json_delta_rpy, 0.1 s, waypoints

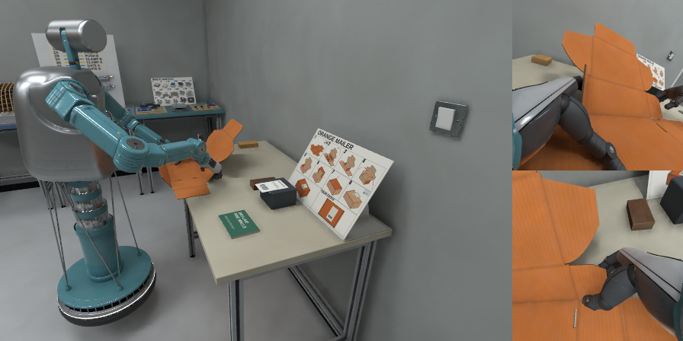R 548 -155 824, -12 73 -67, 84 -28 -45, 45, tips 15 17 124, 21 76 125, 4 77 126. L 506 88 798, 16 -90 -40, -98 -10 -17, 96, tips 15 37 106, 21 -130 107, 4 -130 108. Base. Camera 309 -1383 1366, 33 86 -40, 93 -36 1

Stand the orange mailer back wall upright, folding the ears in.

{"right": {"position": {"x": -6.4, "y": 0.0, "z": -0.2}, "rotation": {"roll": 0.7, "pitch": -3.4, "yaw": 2.7}, "thumb": {"thumb_x": 0.5, "thumb_y": -0.2, "thumb_z": -0.2}, "index": {"index_x": 0.0, "index_y": -0.2, "index_z": 0.2}, "middle": {"middle_x": 0.0, "middle_y": -0.1, "middle_z": 0.0}}, "left": {"position": {"x": 0.3, "y": -0.2, "z": -5.0}, "rotation": {"roll": 0.6, "pitch": -1.5, "yaw": 0.3}, "thumb": {"thumb_x": -15.0, "thumb_y": -5.0, "thumb_z": 1.9}, "index": {"index_x": 0.6, "index_y": 0.1, "index_z": 0.3}, "middle": {"middle_x": 0.1, "middle_y": -0.1, "middle_z": -0.1}}, "base": {"forward": -0.3, "left": 0.0, "turn_left": 0.0}}
